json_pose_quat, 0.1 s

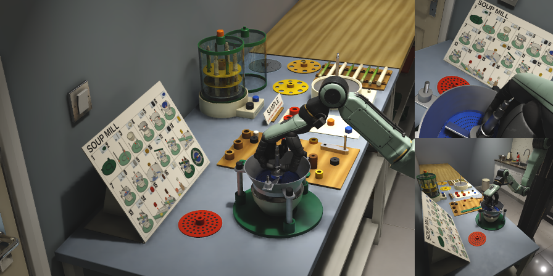R 545 137 130, 0 22 -98, 98 17 4, 6, tips 22 37 128, 24 71 131, 8 54 78, -14 50 70. Base. Camera -66 1457 1059, 46 -74 -49, -87 -50 -6
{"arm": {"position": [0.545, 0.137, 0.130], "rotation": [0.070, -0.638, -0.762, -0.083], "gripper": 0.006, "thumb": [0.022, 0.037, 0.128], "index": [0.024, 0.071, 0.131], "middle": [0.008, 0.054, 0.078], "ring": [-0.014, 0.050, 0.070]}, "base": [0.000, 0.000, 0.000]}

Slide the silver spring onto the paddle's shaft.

{"arm": {"rotation": [0.069, -0.639, -0.762, -0.084], "thumb": [0.022, 0.036, 0.128]}}
